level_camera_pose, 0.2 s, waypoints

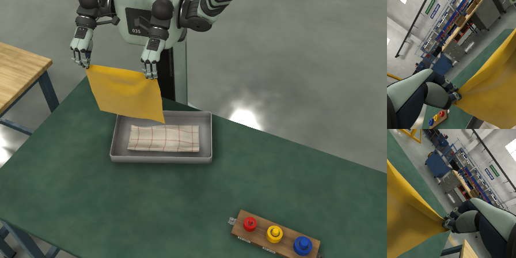R -344 846 966, -6 98 -21, -25 -21 -94, 0, tips 13 34 105, 18 43 106, 3 39 105, -11 38 102. L -138 845 915, -5 98 -20, 25 21 94, 0, tips 14 -31 103, 18 -40 105, 3 -40 106, -10 -38 102. Base. Camera 1159, 0 77 64, 100 0 0
R414711492494598479475479406000t500500500i500500500m500500500r500500500 L465711479495598480525521594000t500500500i500500500m500500500r500500500 B500500500

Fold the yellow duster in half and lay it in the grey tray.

R414711492495598480475479406001t506542471i497473484m501488491 L465711479495598480526521594000t504463477i496525485m502514491
